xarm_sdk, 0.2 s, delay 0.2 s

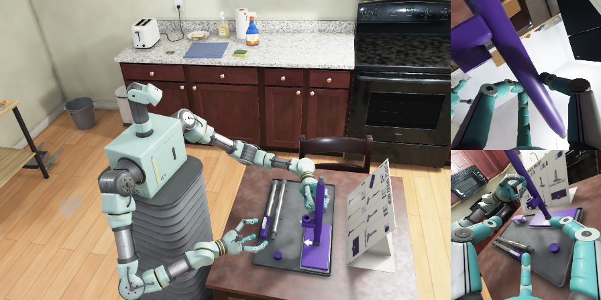R 479 12 953, 57 81 -12, 29 -34 -89, 90, tips 0 -53 146, 46 27 146, -46 27 146. L 663 189 1007, 49 -87 -6, 87 49 -1, 20, tips 0 33 145, 6 -9 140, -5 -9 140. Base. Camera 941 -944 2166, -41 69 -59, 89 46 -8
right.set_servo_cartesian([479.0, 12.1, 953.5, -97.9, -25.6, -31.5])
right.set_gripper_position(537)
right.move_thumb(0.0, -53.1, 146.5)
right.move_index(45.5, 26.6, 146.3)
right.move_middle(-45.5, 26.6, 146.3)
left.set_servo_cartesian([662.5, 189.0, 1006.7, -172.6, 86.5, 126.9])
left.set_gripper_position(122)
left.move_thumb(0.0, 33.3, 145.3)
left.move_index(6.2, -9.1, 140.1)
left.move_middle(-5.1, -9.1, 139.9)
base.move(0.0, 0.0, 0.0)

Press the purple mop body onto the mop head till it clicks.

right.set_servo_cartesian([477.8, 11.4, 954.2, -97.9, -25.6, -31.5])
right.set_gripper_position(539)
right.move_thumb(0.0, -53.0, 146.0)
right.move_index(45.0, 26.5, 146.5)
right.move_middle(-45.0, 26.5, 146.5)
left.set_servo_cartesian([662.4, 189.6, 973.5, -171.9, 86.4, 127.2])
left.set_gripper_position(164)
left.move_thumb(0.0, -17.7, 115.3)
left.move_index(-22.6, 12.8, 106.9)
left.move_middle(23.1, 12.9, 106.5)
